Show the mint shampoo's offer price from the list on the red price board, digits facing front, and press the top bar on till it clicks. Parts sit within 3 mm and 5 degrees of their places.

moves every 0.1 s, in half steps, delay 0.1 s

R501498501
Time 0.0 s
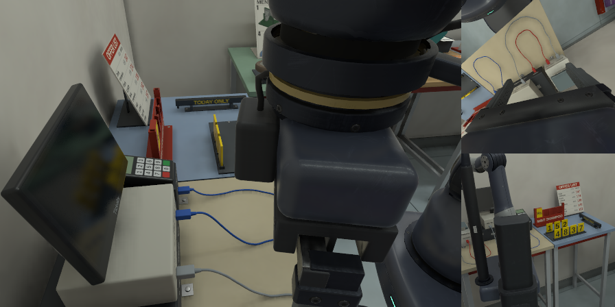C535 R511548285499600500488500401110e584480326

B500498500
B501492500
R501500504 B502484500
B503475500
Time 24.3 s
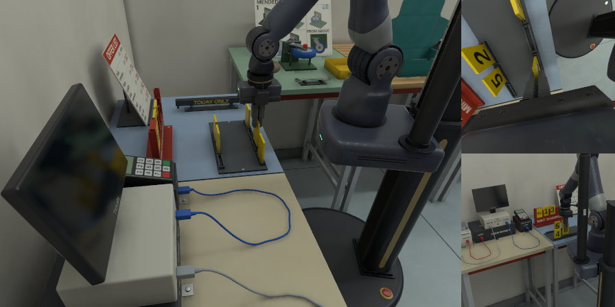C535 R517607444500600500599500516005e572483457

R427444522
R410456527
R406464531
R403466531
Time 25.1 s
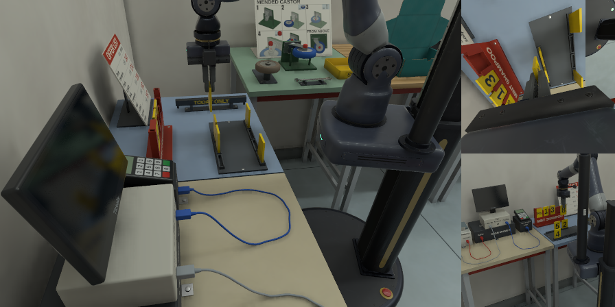C535 R479587456501600500599499516005e552492461

R406468528
R403470522
R402478515
R411496504
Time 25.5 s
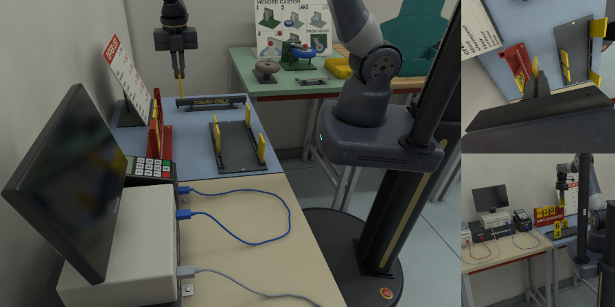C535 R458580461501600500599499516005e537504462

R428514496
R456526494
R486528497
R499516499
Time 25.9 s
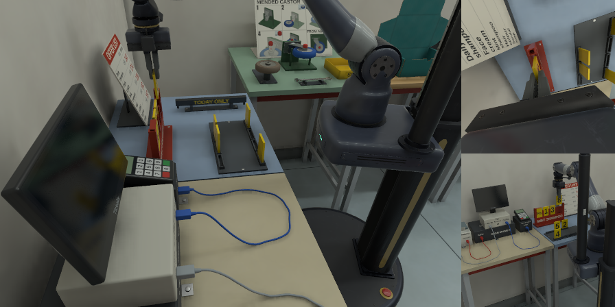C535 R444584461501600500599499516005e528514462

hold
hold
R501506501
R501514501
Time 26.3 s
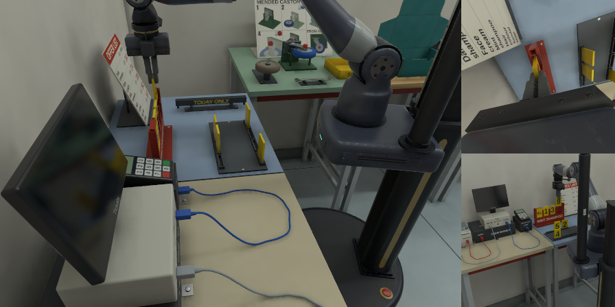C535 R444586461500600500599500516005e527515462

R503522500
R503530500
R503542500
R503548500499502501500
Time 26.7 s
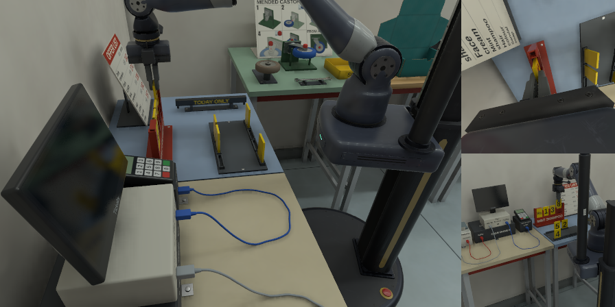C535 R444593461500600500599500516005e526516462

R503542500
R501532501
R501516501
hold
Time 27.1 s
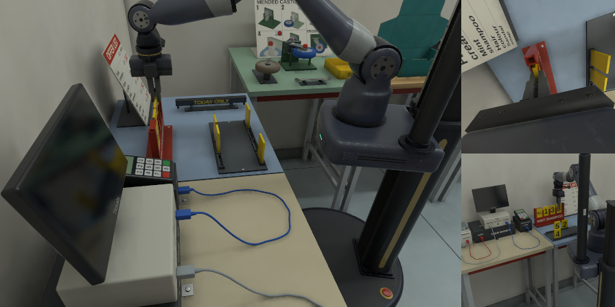C535 R444600461500600500599500515005e525518462

hold
R501502501
R501500501500500500511
hold
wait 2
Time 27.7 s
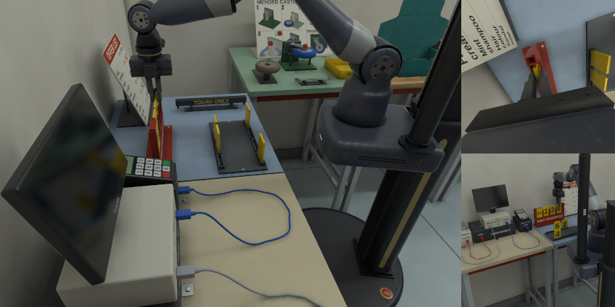C535 R444600461500600500599500515016e525518462

R504494502500500500526
R504482502
R504468502
R517454509500510500500
